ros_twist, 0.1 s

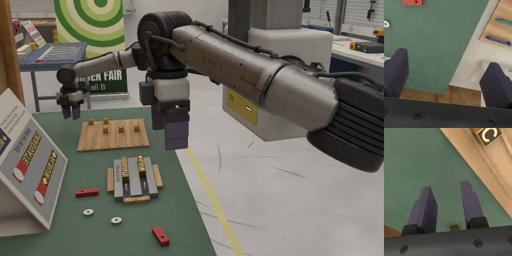R 561 -630 63, 0 -1 -100, -80 60 0, 33. L 380 330 310, 0 0 -100, 0 100 0, 94. Base. Camera 532 965 551, -28 -90 -34, -96 30 0

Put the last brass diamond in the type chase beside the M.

right_twist: {linear: {x: 0.000, y: 0.000, z: 0.000}, angular: {x: 0.00, y: 0.00, z: 0.00}}
right_gripper: {position: 0.033}
left_twist: {linear: {x: 0.000, y: 0.000, z: 0.000}, angular: {x: 0.00, y: 0.00, z: 0.00}}
left_gripper: {position: 0.094}
cmd_vel: {linear: {x: 0.002, y: 0.000}, angular: {z: 0.49}}
